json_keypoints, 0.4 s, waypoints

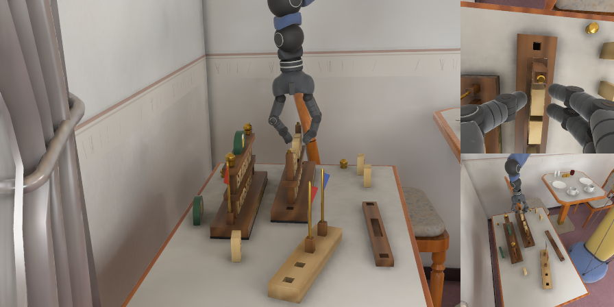R 638 -583 134, -7 2 -100, -95 30 7, 27, tips 0 -26 176, 15 24 178, -15 24 178. Base. Camera 978 854 541, -10 -95 -29, -99 12 -5
{"arm": {"points": [646.4, -585.0, 253.4, 660.6, -590.2, 132.0, 615.6, -575.8, 135.4], "thumb": [0.0, -25.7, 176.1], "index": [15.2, 24.2, 178.0], "middle": [-15.2, 24.2, 177.9]}, "base": [0.0, 0.0, 0.000]}

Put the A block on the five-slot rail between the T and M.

{"arm": {"points": [628.5, -577.8, 290.0, 642.9, -583.0, 168.6, 597.9, -568.6, 171.9], "thumb": [0.0, -24.9, 176.1], "index": [15.2, 24.0, 177.9], "middle": [-15.2, 24.0, 177.9]}, "base": [0.1, 0.0, 0.000]}
